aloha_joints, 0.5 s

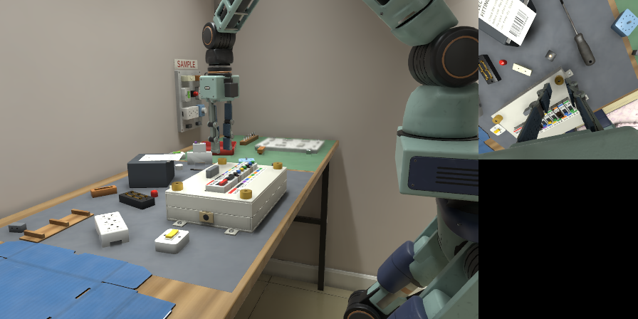R joints -20 41 -40 97 32 53 166, 540 -83 906, 1 0 -100, -32 -95 0, 36. Torso joints 339. Base. Camera 140 797 1093, 36 -90 -23, -93 -36 -2
[-0.348, 0.713, -0.705, 1.699, 0.552, 0.932, 2.899, 0.26, 0.339, 0.000, 0.000, 0.000]

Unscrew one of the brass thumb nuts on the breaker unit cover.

[-0.364, 0.796, -0.741, 1.708, 0.658, 0.899, 2.901, 0.26, 0.340, 0.000, 0.000, 0.000]
